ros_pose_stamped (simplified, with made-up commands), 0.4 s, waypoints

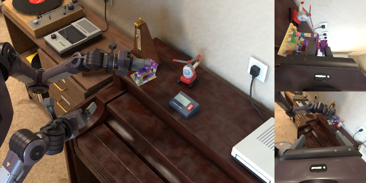R 432 -53 1206, 8 89 -44, 90 13 42, 110. L 625 308 1102, 98 7 -16, 17 -21 96, 26. Camera 744 -905 2141, -10 71 -69, 99 10 -4
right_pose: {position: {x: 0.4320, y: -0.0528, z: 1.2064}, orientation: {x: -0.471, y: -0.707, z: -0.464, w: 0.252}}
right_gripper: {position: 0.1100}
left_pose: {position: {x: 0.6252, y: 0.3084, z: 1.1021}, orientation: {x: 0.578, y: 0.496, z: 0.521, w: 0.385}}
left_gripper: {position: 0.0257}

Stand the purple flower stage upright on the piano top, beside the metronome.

right_pose: {position: {x: 0.4320, y: -0.0527, z: 1.2065}, orientation: {x: -0.471, y: -0.707, z: -0.464, w: 0.252}}
left_pose: {position: {x: 0.6382, y: 0.3864, z: 1.0624}, orientation: {x: 0.501, y: 0.514, z: 0.517, w: 0.467}}
left_gripper: {position: 0.0179}
